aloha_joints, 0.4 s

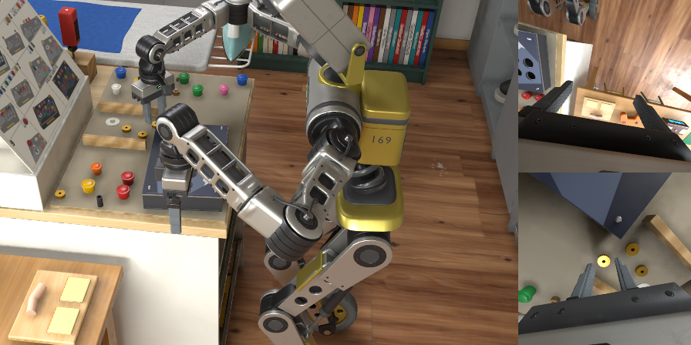R joints 98 31 -103 81 -82 82 -91, 517 -154 909, 1 0 -100, 64 77 0, 37. L joints 118 76 -89 106 -75 115 -147, 356 380 1081, 0 0 -100, 0 100 0, 110. Torso joints 364. Base. Camera 160 1415 2071, 3 -76 -65, -100 -7 4
[2.065, 1.328, -1.550, 1.851, -1.302, 2.011, -2.558, 1.00, 1.713, 0.535, -1.795, 1.416, -1.428, 1.438, -1.596, 0.34, 0.364, 0.000, 0.000, 0.000]

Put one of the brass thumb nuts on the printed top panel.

[2.065, 1.328, -1.550, 1.851, -1.302, 2.011, -2.558, 1.00, 1.672, 0.536, -1.810, 1.418, -1.459, 1.396, -1.592, 0.34, 0.364, 0.000, 0.000, 0.000]
